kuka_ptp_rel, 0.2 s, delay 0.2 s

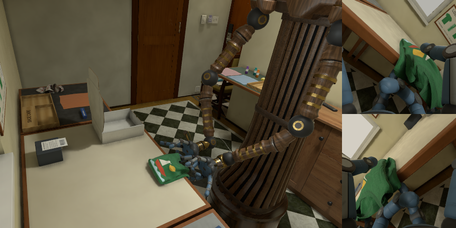R joints 23 36 -129 54 -55 -75 -38, 704 -87 744, 100 2 -7, -7 0 -100, 67, tips 0 -77 179, 146 0 157, 0 9 178, 26 0 113. L joints 32 24 -109 51 -81 -62 -43, 702 71 742, 100 -2 -7, 7 0 100, 67, tips 0 77 179, 146 0 157, 0 -10 179, 26 0 113. Torso joints 504. Base. Camera 1299 762 1568, -49 -74 -47, -86 51 9

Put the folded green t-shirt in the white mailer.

R: PTP_REL {A1 1.11, A2 0.75, A3 -0.84, A4 1.92, A5 0.06, A6 0.03, A7 -0.81}
L: PTP_REL {A1 2.57, A2 0.48, A3 -1.85, A4 2.47, A5 0.33, A6 0.66, A7 -1.55}
L: GRIP(66.9)
